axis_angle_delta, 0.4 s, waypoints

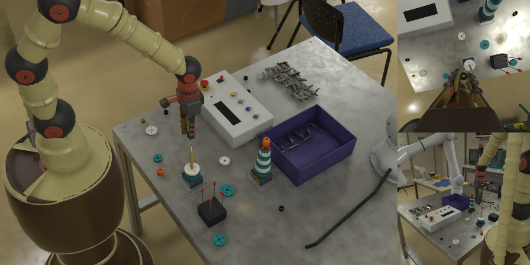R 442 -99 243, 1 1 -100, 0 -100 -1, 17. Base. Camera 39 -1154 1498, 25 62 -74, 92 -39 -1

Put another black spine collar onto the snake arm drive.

position: -0.5 -2.8 0.1; rotation: -0.82 0.57 0.01 0.8; gripper: 1.2
